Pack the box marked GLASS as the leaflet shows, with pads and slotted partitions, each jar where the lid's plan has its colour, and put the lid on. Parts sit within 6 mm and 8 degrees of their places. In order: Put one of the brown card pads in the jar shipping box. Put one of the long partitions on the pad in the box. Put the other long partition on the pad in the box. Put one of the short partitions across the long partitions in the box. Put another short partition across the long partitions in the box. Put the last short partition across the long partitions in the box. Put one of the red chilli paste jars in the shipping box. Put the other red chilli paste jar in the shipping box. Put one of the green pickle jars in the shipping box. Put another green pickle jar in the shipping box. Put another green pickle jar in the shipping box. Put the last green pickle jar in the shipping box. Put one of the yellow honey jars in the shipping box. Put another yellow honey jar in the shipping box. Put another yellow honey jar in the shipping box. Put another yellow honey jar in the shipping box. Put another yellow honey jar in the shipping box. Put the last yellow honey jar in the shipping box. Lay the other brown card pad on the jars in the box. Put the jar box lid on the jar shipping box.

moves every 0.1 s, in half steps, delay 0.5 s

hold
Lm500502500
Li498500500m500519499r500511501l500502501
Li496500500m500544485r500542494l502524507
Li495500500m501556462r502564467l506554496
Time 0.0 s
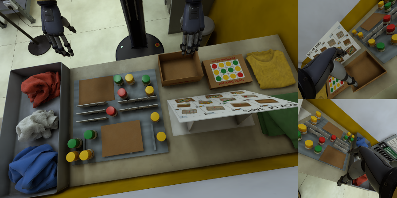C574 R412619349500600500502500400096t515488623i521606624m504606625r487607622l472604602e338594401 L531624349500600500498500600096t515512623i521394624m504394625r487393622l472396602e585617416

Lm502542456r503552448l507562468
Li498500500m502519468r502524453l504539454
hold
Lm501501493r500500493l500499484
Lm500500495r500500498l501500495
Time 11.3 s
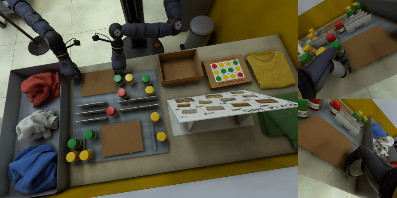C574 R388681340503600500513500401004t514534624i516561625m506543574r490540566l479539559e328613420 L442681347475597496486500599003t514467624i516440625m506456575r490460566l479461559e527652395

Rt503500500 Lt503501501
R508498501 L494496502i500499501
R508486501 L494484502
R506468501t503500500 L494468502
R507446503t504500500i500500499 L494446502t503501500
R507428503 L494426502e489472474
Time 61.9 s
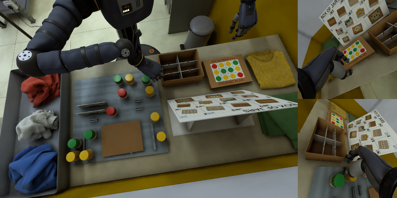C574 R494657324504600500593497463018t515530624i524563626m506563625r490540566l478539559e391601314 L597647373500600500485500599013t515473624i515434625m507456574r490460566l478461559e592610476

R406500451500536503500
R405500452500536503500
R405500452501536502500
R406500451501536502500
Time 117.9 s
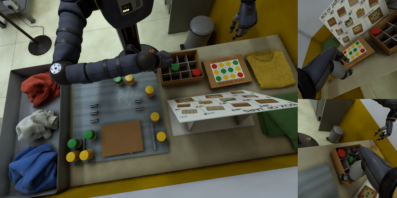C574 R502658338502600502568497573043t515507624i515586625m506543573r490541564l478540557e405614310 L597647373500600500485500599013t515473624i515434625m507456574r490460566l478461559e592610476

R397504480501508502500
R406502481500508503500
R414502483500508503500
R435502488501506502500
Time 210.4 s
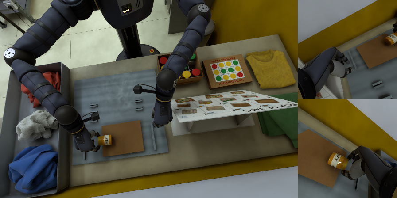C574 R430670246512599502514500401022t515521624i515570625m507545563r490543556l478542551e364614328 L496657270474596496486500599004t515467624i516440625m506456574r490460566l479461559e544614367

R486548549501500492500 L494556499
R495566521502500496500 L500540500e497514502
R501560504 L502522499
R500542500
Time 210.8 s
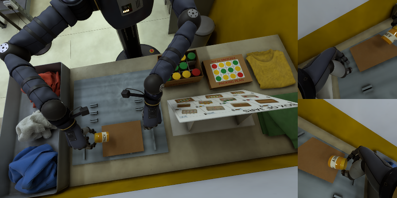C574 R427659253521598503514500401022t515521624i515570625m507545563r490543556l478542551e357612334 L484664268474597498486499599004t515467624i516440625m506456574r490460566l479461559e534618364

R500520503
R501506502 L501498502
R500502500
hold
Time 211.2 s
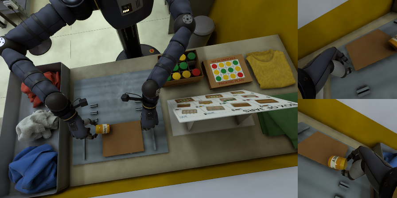C574 R426671260525597504514501401022t515521624i515570625m507545563r490543556l478542551e353613339 L483673268474597497486499599004t515467624i516440625m506456574r490460566l479461559e532622364

hold
hold
R501480502500500503500 L500480500
R502458499499500508500 L503458500
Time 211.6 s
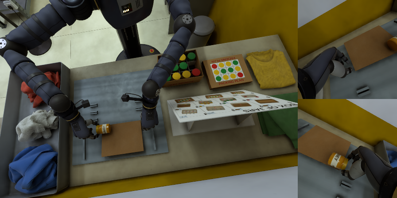C574 R426673260526597504514500401022t515521624i515570625m507545563r490543556l478542551e353614339 L483673268474597497486499599004t515467624i516440625m506456574r490460566l479461559e532622364

R504434492496500512500 L511438502499500498500
R510426483498500514500t502539485i507461483 L523428505
R521448453497500517500e541490454 L545444508
R526486430497500517500 L561468510
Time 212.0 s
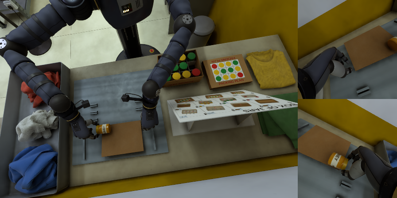C574 R426672260525597504514501401022t515521624i515570625m507545563r490543556l478542551e353614339 L483672268474597497486499599004t515467624i516440625m506456574r490460566l479461559e532621364

R521530441498500511500 L556488507
R510560469 L541498505
R499558491 L516500506
R497538500
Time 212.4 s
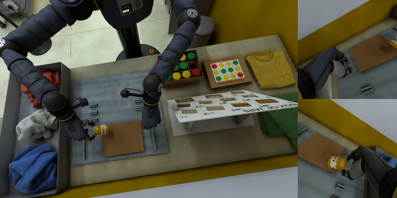C574 R427659255515599502514500401021t513521624i515570625m507545563r490543556l478542551e358612334 L488659269475597496486500599004t515467624i516440625m506456574r490460566l479461559e538615365

R500520503t507539485i507461482 L500498500498500501500
R503510500 L502500499
hold
R500502500
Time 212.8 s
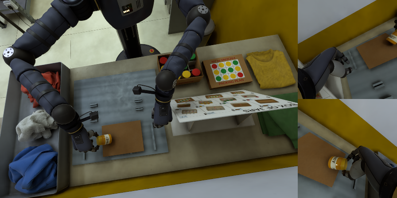C574 R430668246510599502514500401021t512521624i515570625m507545563r490543556l478542551e365614328 L497657270475597497486500599004t515467624i516440625m506456574r490460566l479461559e545615367

hold
hold
hold
R500480500500500497500 L482500498e484494492
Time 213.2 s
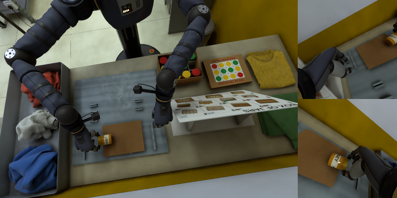C574 R430671246510599502514500401022t514521624i515570625m507545563r490543556l478542551e365615328 L497657270474597496486500599004t515467624i516440625m506456574r490460566l479461559e545615367

R498460501501500494500 L461504493e469494488
R493440515502500489500 L444518491502500499500e452500485
R489436533501500484500 L440536491
R484464553501500484500 L457552494
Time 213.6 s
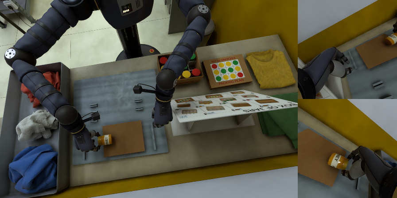C574 R430671246511599502514500401022t514521624i515570625m507545563r490543556l478542551e365615328 L497657270474597496486500599004t515467624i516440625m506456574r490460566l479461559e545615367

R481510570502498486500 L480564499
R487548551503498490500 L496556501
R496566518 L500538500
R501560502 L500520500
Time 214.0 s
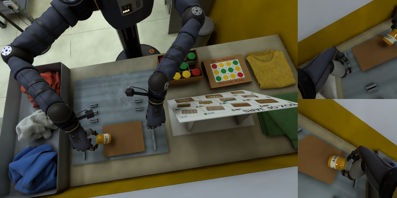C574 R429660250518598502514500401022t515521624i514570625m507545563r490543556l478542551e360613331 L487661268475597497486499599004t515467624i516440625m506456574r490460566l479461559e536615364

R500540500
R500520503
hold
L502500499
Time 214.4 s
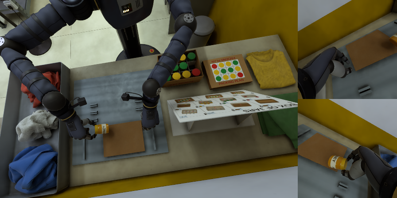C574 R426670260525597504514500401022t515521624i514570625m507545563r490543556l478542551e353613339 L484673268475597497486500599004t515467624i516440625m506456574r490460566l479461559e533622364

hold
hold
hold
R500480500500502503500 L498478501
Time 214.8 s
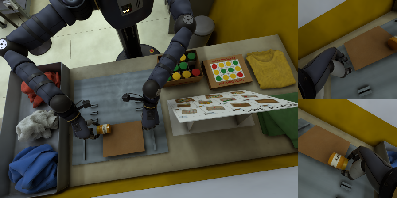C574 R426673260525597504514500401022t515521624i514570625m507545563r490543556l478542551e354614338 L484673268475597497486500599004t515467624i516440625m506456574r490460566l479461559e533622364

R502458499497502507500t502539485 L500456500500500497500
R504434492498500511500 L511436502501500494500
R509424481498500514500e519484479 L525426504501500492500e517452500
R520448452497500517500 L557444508501500492500e540458508
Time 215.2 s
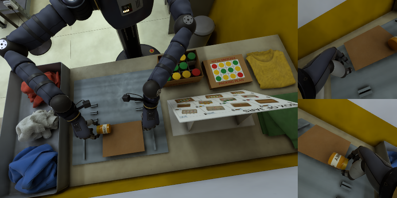C574 R426673260525597504515500401022t515521624i514570625m507545563r490543556l478542551e354614338 L484674268475597497486500599004t515467624i516440625m506456574r490460566l479461559e533622364

R528486429497500517500 L584470511501500492500
R524532441498500511500 L591490511503500493500
R512560469 L580496509501500494500
R500558490 L557498511501500494500
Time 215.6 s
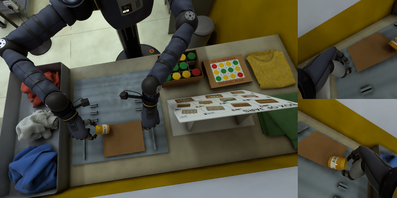C574 R427661258518598503514500401021t513521624i514570625m507545563r490543556l478542551e355612336 L487661268479598497486500599004t515467624i516440625m506456574r490460566l479461559e535615364

R497540500 L537498508
R500522503 L520500503
L512502499500500500500
Rt506539486i507461483
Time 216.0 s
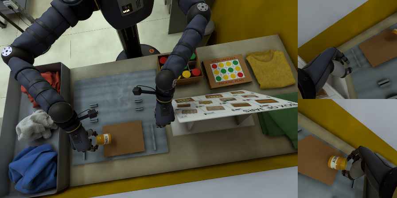C574 R431667246510600502514500401021t513521624i514570625m507545563r490543556l478542551e365614327 L506657271484599498486500599004t515467624i516440625m506456574r490460566l479461559e547612368

hold
hold
hold
R503482500500500497500 L484500499501500504500
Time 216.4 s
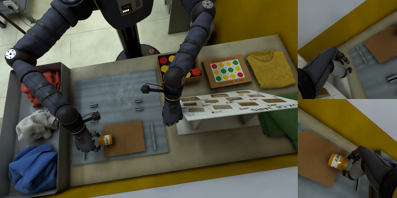C574 R430671246511599501514500401021t513521624i514570625m507545563r490543556l478542551e365615327 L509657271486599498486500599004t515467624i516440625m506456574r490460566l479461559e550612369

R501458502501500494500 L462500495500500507500
R495438513502500489500 L437500491498500511500
R488436531504498485500t506539485 L419502489496500512500e456504482
R481466556503500483500 L414514490498498514500e451508483
R478510569502500486500 L420532491499498513500
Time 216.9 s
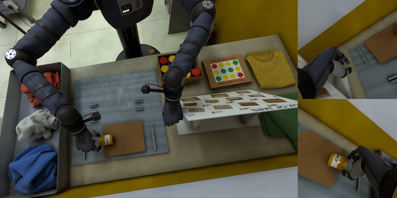C574 R431670246512599501514500401021t514521624i516570625m507545563r490543556l478542551e365615327 L509657271486599498486500599004t515467624i516440625m506456574r490460566l479461559e549612369

R484550550503498490500 L447554494
R497566520 L475564496
R501560504 L494560499498500501500
R503540500 L501542502
